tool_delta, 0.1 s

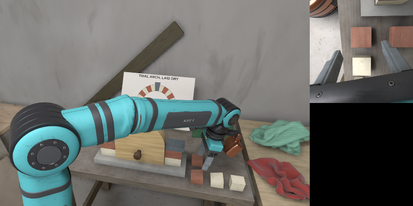R 202 584 614, -20 98 0, -2 -1 100, 70. Base. Camera 696, 1 48 88, 100 -2 0

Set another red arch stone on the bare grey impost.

R490497536496504522500
